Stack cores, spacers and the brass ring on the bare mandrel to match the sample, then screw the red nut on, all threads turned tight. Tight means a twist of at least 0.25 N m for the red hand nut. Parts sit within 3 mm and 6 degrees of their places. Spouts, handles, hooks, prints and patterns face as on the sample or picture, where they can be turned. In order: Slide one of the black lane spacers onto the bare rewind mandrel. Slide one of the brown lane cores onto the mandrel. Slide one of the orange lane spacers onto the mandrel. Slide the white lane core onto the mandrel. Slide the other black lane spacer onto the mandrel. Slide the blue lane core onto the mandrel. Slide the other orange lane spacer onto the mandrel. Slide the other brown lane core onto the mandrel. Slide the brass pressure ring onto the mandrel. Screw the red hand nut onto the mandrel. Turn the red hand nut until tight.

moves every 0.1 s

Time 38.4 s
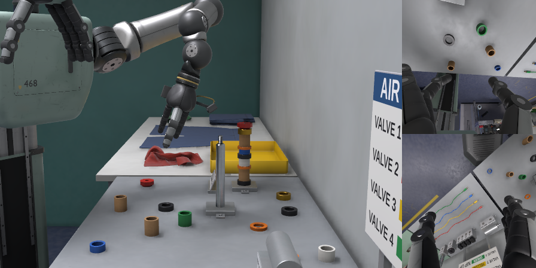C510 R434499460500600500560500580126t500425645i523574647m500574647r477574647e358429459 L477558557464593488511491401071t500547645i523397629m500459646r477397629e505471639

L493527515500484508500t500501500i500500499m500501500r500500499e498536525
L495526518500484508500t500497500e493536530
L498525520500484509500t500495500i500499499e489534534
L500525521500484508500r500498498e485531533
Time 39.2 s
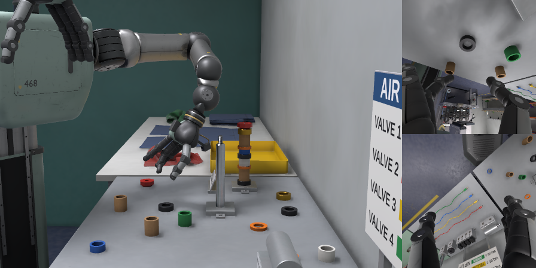C510 R434499461500600500560500580126t500425645i523574647m500574647r477574647e358429460 L476583572452582469554500416062t500543645i523401632m500464646r477401633e496496662

L500533504500499500500i500496496r500496496e505509495
L500528502r500498498e506510494
L499520501r500497498e504508494
L499511500r500496496e503505496
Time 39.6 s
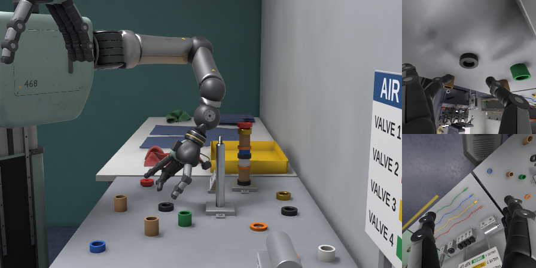C510 R434499460500600500560500580126t500425645i523574647m500574647r477574647e358429459 L476595573452582469555501416065t500542645i523400632m500460646r477399631e498500660

L499505500r500498498
hold
hold
hold
L498499500
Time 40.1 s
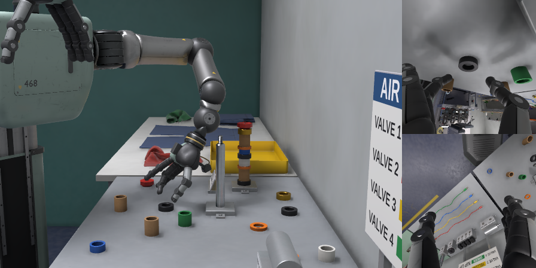C510 R434499460500600500560500580126t500425645i523574647m500574647r477574647e358429459 L476597573453583469555500416065t500542645i523400632m500460646r477397629e498501660

hold
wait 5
L498498500
hold
L499499500
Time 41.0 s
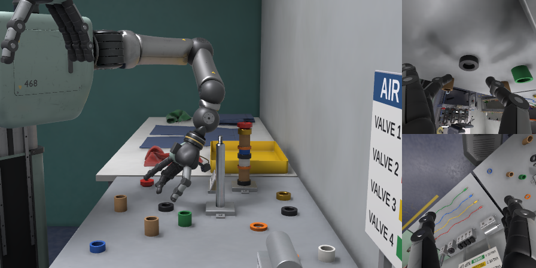C510 R434499461500600500560500580126t500425645i523574647m500574647r477574647e358429459 L476596573453583469555500416065t500542645i523400632m500460646r477397629e498501660

hold
L499501500t500498500i500497497m500502500
L498504500t500495500m500505500
L497508500
L497513500t500495500m500505500
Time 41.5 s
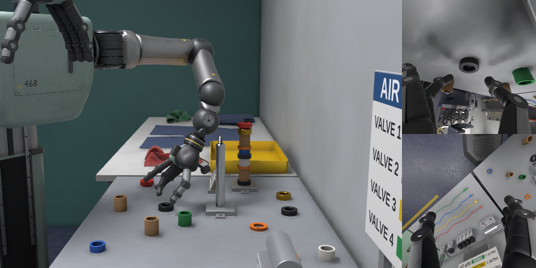C510 R434499461500600500560500580126t500425645i523574647m500574647r477574647e358429459 L476598573453583469555500416058t500539645i523401632m500463646r477397629e498501659

L498516500t500495500m500505500
L498513501t500495500m500505500
L498507501t500495500m500505500
L498503500t500495500m500505500
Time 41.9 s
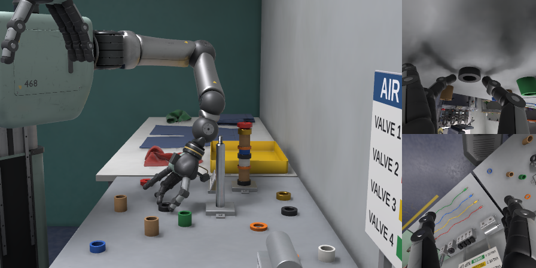C510 R434499460500600500560500580126t500425645i523574647m500574647r477574647e358429459 L475604573453582469555500416048t500534645i523401633m500468646r477397629e499503657

L499500500t500495500m500505500
Lt500495500m500505500
Lt500494500m500505500
Lt500498499m500502499
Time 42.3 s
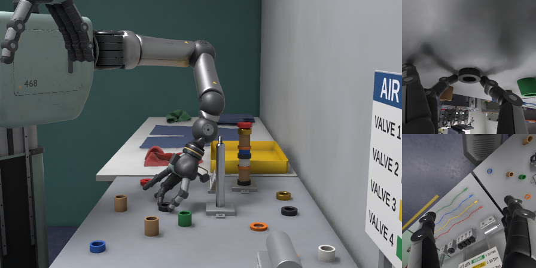C510 R434499461500600500560500580126t500425645i523574647m500574647r477574647e358429459 L475604573453583469555500416040t500530645i523401633m500472647r477397629e500503657

Lt500496499i500498498m500508498r500503502
Lt500493498i500501501m500513497r500506505
Lt500492498i500504503m500514497r500506505
Lt500490498i500506504r500506505
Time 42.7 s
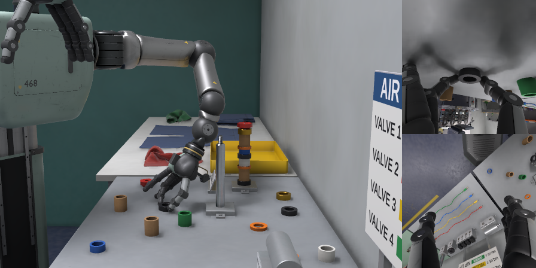C510 R434499461500600500560500580126t500425645i523574647m500574647r477574647e358429459 L475604573453583469555500416038t500529645i523404635m500474646r477403633e500503657

Li500506504r500506505
Li500507504r500507505
L499496500i500507504m500514496r500507504
L499491500i500507504r500507504
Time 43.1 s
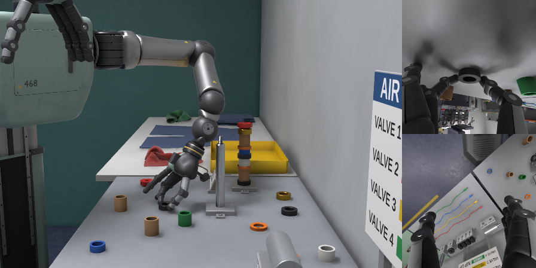C510 R434499461500600500560500580126t500425645i523574647m500574647r477574647e358429459 L475603573453583469555500416038t500529645i523412640m500473647r477411639e499503658

L499485500i500507504r500507504
R498499500 L499477500500499500500i500507504r500507504
L499464500500498500500i500507504r500507504
L498454500500498500500
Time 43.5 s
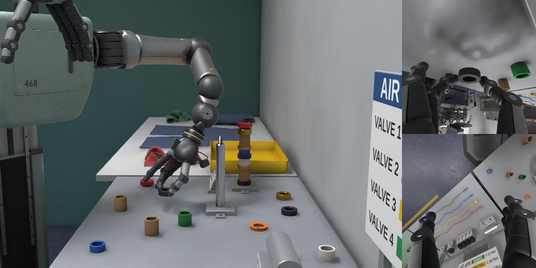C510 R434499460500600500560500580126t500425645i523574647m500574647r477574647e358429459 L475591573454583468557500418038t500529645i523420644m500473647r477419644e496501662

L500449499500497500500i500504502r500504502
L503447495500497500500
L510449488500497500500
L517454480
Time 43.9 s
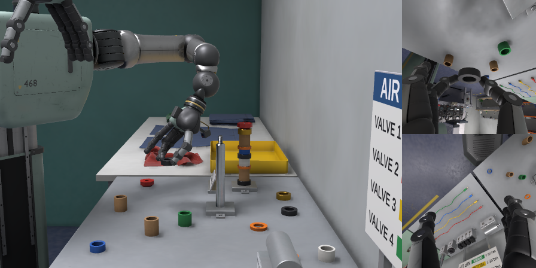C510 R434499461500600500560500580126t500425645i523574647m500574647r477574647e358429459 L479569570456583466560499420038t500529645i523422645m500473647r477421645e492497666

L524463471500498501500e520482476
L528471466500497501500
L531475464500497500500
L531477467500497500500
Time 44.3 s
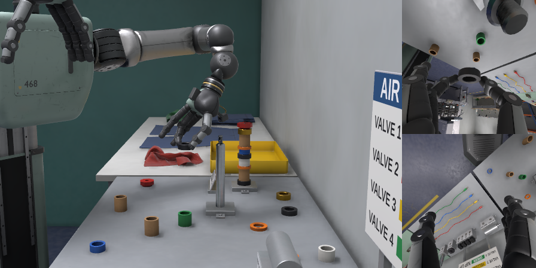C510 R434499460500600500560500580126t500425645i523574647m500574647r477574647e358429459 L492557555456583465563501423038t500529645i523422645m500474647r477421645e501490654

L533475483499497500500
L535473501499497500500
L530478523500497499500
L524484537500497499500
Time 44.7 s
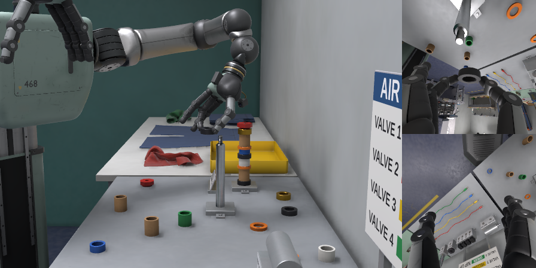C510 R434499460500600500560500580126t500425645i523574647m500574647r477574647e358429459 L506547558458583462567500426038t500529645i523422645m500474647r477421645e503486651

L518491537500498500500e489499517
L514496529500498500500e491497512
L510500519e495499507
L505501511e498499502
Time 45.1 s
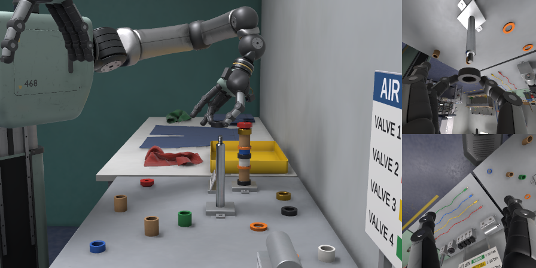C510 R434499461500600500560500580126t500425645i523574647m500574647r477574647e358429459 L512545569459582461569500427038t500529645i523422645m500474647r477421645e498486658

L501500505
hold
hold
hold
hold
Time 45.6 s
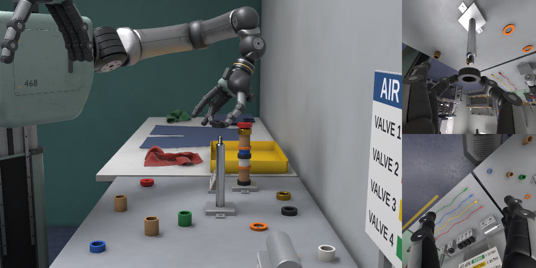C510 R434499461500600500560500580126t500425645i523574647m500574647r477574647e358429459 L513546570459582461569500427038t500529645i523422645m500474647r477421645e498486658

L499505499
L500512498
L500516498
L499517499
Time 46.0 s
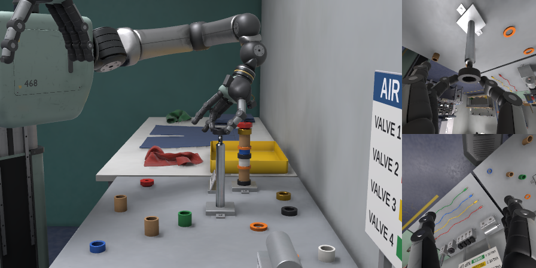C510 R434499460500600500560500580126t500425645i523574647m500574647r477574647e358429459 L513551570459582461568500427038t500529645i523422645m500474647r477421645e499487658

L499516499
L499515500
L499514500
L498515500
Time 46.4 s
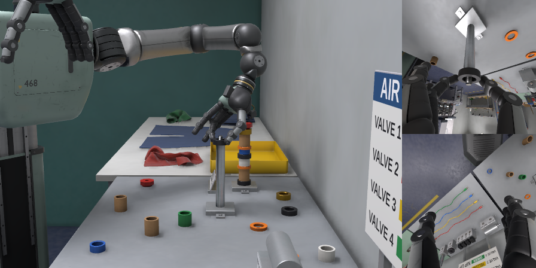C510 R434499461500600500560500580126t500425645i523574647m500574647r477574647e358429459 L513558570459582461568500427038t500529645i523422645m500473647r477421645e499489658

L498519500
L499524500
L499529500
L499531500
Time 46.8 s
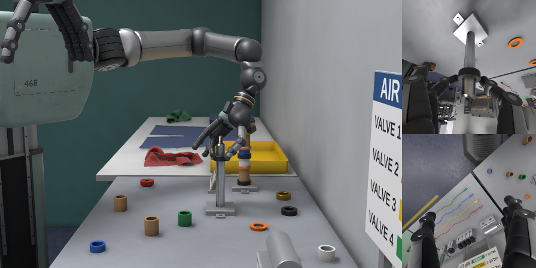C510 R434499461500600500560500580126t500425645i523574647m500574647r477574647e358429459 L513570570459582461568500427038t500529645i523422645m500474647r477421645e500492657

L499532500
L499532499e505504493
L499533499e506502491
L500532499e507506492
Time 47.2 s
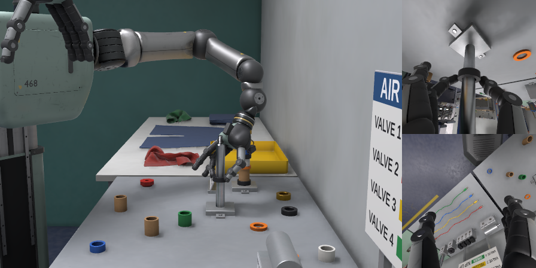C510 R434499461500600500560500580126t500425645i523574647m500574647r477574647e358429459 L513585570458582461568500427038t500528645i523422645m500473647r477421645e502494654

L499532500e506509492
L499532500e506508490
L499527499
L499521499
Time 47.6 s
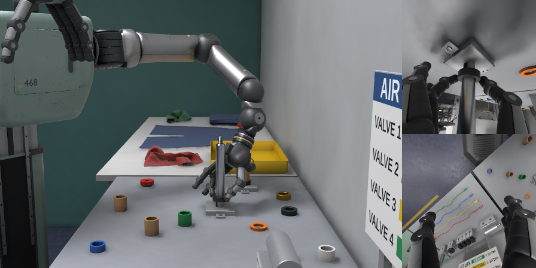C510 R434499461500600500560500580126t500425645i523574647m500574647r477574647e358429459 L513597570458582461568500427038t500528645i523422645m500473647r477421645e504497651

L499515500
L499509500
hold
L499500499
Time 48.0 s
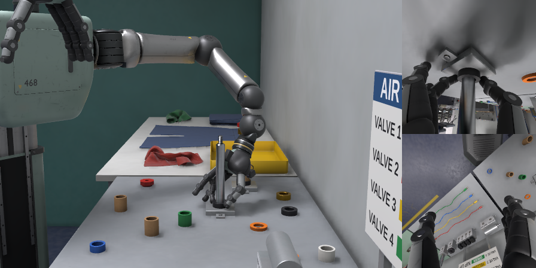C510 R434499461500600500560500580126t500425645i523574647m500574647r477574647e358429459 L513601570459582461569500427037t500528645i523422645m500473646r477421645e505499649

hold
hold
L499500500500499500500t500494498m500511497r500501500
L499499500t500498499m500504499r500501500
L500493500t500501500m500500501r500499500
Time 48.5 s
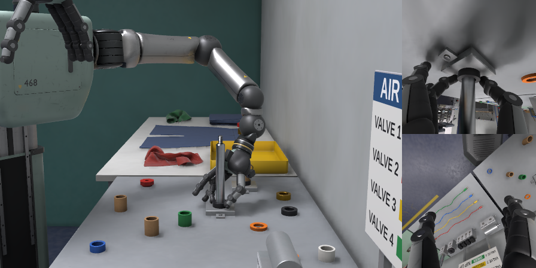C510 R434499460500600500560500580126t500425645i523574647m500574647r477574647e358429459 L513601570459582461569500428039t500529645i523422645m500472646r477423645e505499650

L500485500m500499500r500499500
L501471501500501500500t500501500
L501459503t500502500m500500499
L501451504t500504500i500492496m500497500r500492496
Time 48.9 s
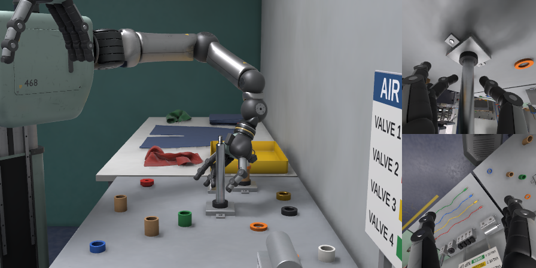C510 R434499460500600500560500580126t500425645i523574647m500574647r477574647e358429459 L514587571459583461569500427041t500530645i523422645m500471646r477421645e503496653

L501448504t500507500i500486492m500494500r500486492
L502448503t500507500i500483489m500494500r500486492
L502448503i500487491m500495500r500488492
L501448503i500489492r500490493e497486502
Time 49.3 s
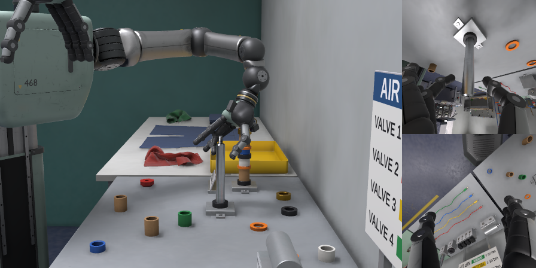C510 R434499461500600500560500580126t500425645i523574647m500574647r477574647e358429459 L516565572459582461569500427053t500536645i523405635m500465646r477405635e499492657

L499449501t500502500i500491494r500495496e498484501
L490457493r500496496
L480468482r500496496
L471486473i500499499
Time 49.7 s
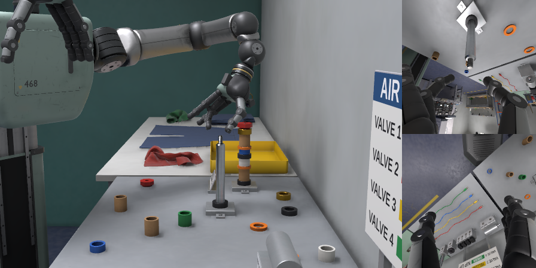C510 R434499461500600500560500580126t500425645i523574647m500574647r477574647e358429459 L511548567459583461569500427055t500537645i523398630m500464647r477402633e499487658

L464502467500500500500
L462510464
L462511464
L462511465e511496481
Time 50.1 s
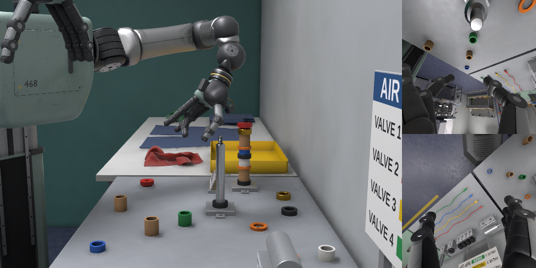C510 R434499460500600500560500580126t500425645i523574647m500574647r477574647e358429459 L495553552459583462569500427056t500537645i523398629m500464647r477402633e502486653

L462511465e513496478
L462511464e515496472
L462513464e516497468
L464518466
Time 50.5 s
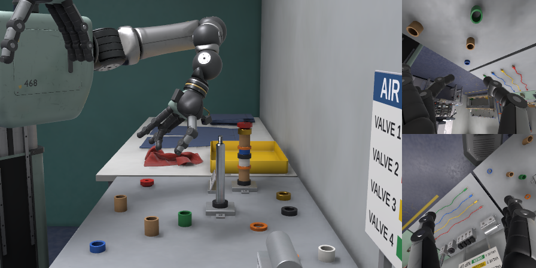C510 R434499460500600500560500580126t500425645i523574647m500574647r477574647e358429459 L478558537459583462569500427056t500537645i523398629m500464647r477402633e508484641

L467525470
L476535478
L484544486
L492548493e507521481
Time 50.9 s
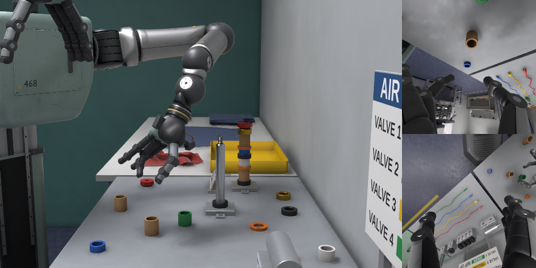C510 R434499460500600500560500580126t500425645i523574647m500574647r477574647e358429459 L469574528459583462569501427056t500537645i523398629m500464647r477402633e513490627

L498547498e505520487
L500539500
L500531501
L499521501
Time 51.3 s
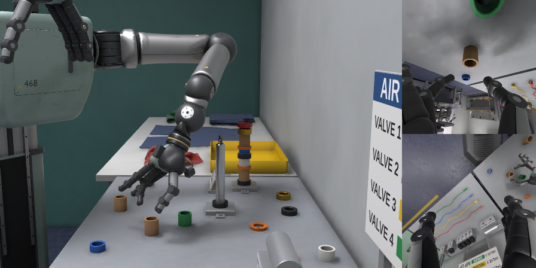C510 R434499460500600500560500580126t500425645i523574647m500574647r477574647e358429459 L469589528459583461569500427056t500537645i523398629m500464647r477402633e515498622

L499512501
L500505500
hold
hold
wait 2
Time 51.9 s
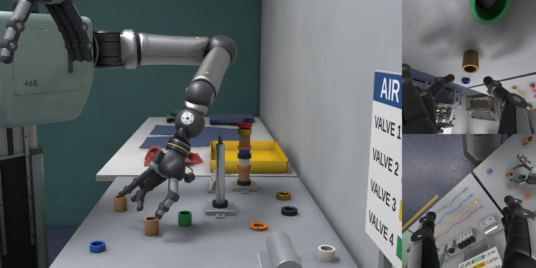C510 R434499460500600500560500580126t500425645i523574647m500574647r477574647e358429459 L469593528459583461569500427056t500537645i523398629m500464647r477402633e515500622

L500504501t500497500m500503500r500495496
L501509502t500495500m500505500
L502514502
L502517502t500495500m500505500
